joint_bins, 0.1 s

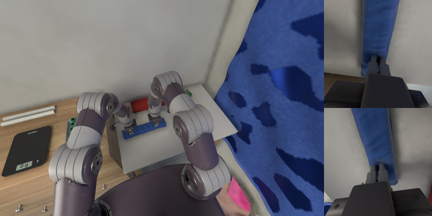R joints -5 46 27 83 0 23 -84, 473 -152 41, -1 0 -100, 100 -2 -1, 9. L joints -23 56 13 85 0 25 -69, 471 17 40, 1 0 -100, -100 3 -1, 9. Torso joints 733. Base. Head -20 52. Camera 13 -26 825, 58 -21 -79, -34 -94 0

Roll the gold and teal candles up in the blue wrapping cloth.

128 125 130 132 128 125 128 25 127 126 130 132 128 125 129 26 128 128 128 128 128 128
